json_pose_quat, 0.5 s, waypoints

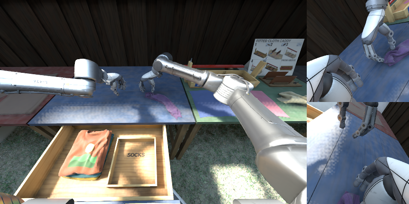R 690 41 854, -7 -4 -100, 28 96 -6, 45, tips 14 20 134, 25 81 135, 6 82 136, -11 82 131. L 622 202 908, 10 -4 -99, -93 36 -10, 35, tips 14 -25 135, 25 -76 136, 6 -76 135, -12 -77 132. Base. Head 0 45. Camera 137 2 1301, 70 0 -71, 0 -100 0
{"right": {"position": [0.690, 0.041, 0.854], "rotation": [0.031, -0.140, -0.989, 0.026], "gripper": 0.045, "thumb": [0.014, 0.020, 0.134], "index": [0.025, 0.081, 0.135], "middle": [0.006, 0.082, 0.136], "ring": [-0.011, 0.082, 0.131]}, "left": {"position": [0.622, 0.202, 0.908], "rotation": [0.028, -0.564, 0.824, -0.044], "gripper": 0.035, "thumb": [0.014, -0.025, 0.135], "index": [0.025, -0.076, 0.136], "middle": [0.006, -0.076, 0.135], "ring": [-0.012, -0.077, 0.132]}, "base": [0.000, 0.000, 0.000], "head": [0.002, 0.786]}

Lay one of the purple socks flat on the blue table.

{"right": {"position": [0.688, 0.043, 0.819], "rotation": [0.027, -0.114, -0.993, 0.006], "thumb": [0.014, 0.021, 0.134], "middle": [0.006, 0.081, 0.136], "ring": [-0.011, 0.081, 0.131]}, "left": {"rotation": [0.027, -0.563, 0.825, -0.044]}, "head": [-0.001, 0.784]}
